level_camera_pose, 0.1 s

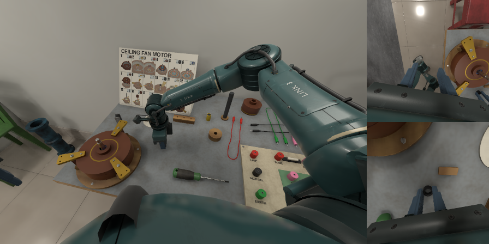R -87 490 347, 0 100 0, -6 0 100, 21. L -408 327 101, 0 100 0, 44 0 90, 46. Base. Head -18 46. Camera 509, 0 72 70, 100 0 0
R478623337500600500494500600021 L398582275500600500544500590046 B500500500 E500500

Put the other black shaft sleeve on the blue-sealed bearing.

R478621337500600500494500600000
